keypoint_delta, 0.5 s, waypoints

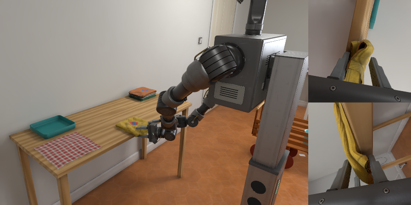R -7 681 1338, -99 12 -10, 13 99 -11, 37. L -80 681 1250, -94 16 31, -13 -99 11, 41. Base. Camera 692, 1 36 93, 100 -3 0

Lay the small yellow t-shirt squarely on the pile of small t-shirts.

R502495498501509500497490502 L501494498503513502499485504 B500500500
